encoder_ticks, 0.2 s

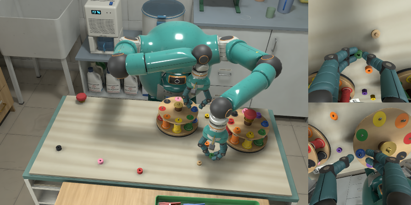R joints 135 38 -69 97 -70 99 22, 413 43 117, 0 0 -100, -34 -94 0, 27, tips 0 -22 145, 12 22 147, -12 22 146. L joints 133 48 -95 75 -69 84 -61, 597 87 27, 0 0 -100, -40 -92 0, 9, tips 0 14 145, 12 -13 146, -12 -13 146. Torso joints 357. Base. Camera 1326 -158 920, -76 3 -65, 3 100 1
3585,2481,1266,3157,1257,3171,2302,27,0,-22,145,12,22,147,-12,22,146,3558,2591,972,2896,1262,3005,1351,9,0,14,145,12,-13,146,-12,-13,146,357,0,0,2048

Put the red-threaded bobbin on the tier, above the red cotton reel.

3588,2496,1269,3135,1260,3192,2270,31,0,-24,145,12,23,147,-12,23,146,3558,2591,972,2895,1262,3005,1351,0,0,4,140,12,-6,143,-12,-5,143,357,0,0,2048
